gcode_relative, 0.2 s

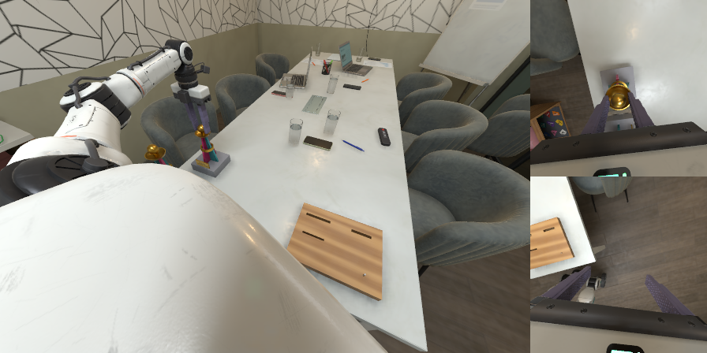R 465 -345 343, 0 0 -100, 0 -100 0, 128. L 354 707 206, 0 1 -100, 39 -92 0, 44. Base. Head 48 47. Camera 123 60 597, 46 51 -73, 75 -67 0

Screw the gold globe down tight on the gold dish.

T2 G91 G1 X0.7 Y-0.4 Z-0.1 A0.0 B0.0 C22.4 S43.8
